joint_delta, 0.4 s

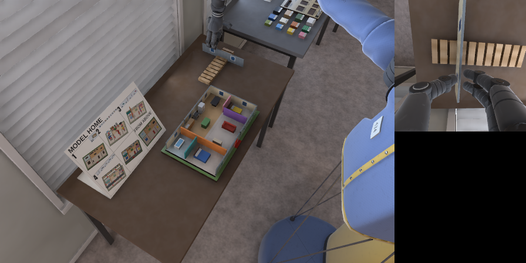R joints 88 59 -113 52 -68 18 12, 791 -808 93, 2 7 -100, 28 96 7, 11, tips 0 -17 176, 15 16 177, -15 17 178. Torso joints 813. Base. Camera 526 592 1285, 14 -55 -82, -97 -26 1

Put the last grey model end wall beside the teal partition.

R484493502489511502500489t500511496i500491497m500492498 B500500500
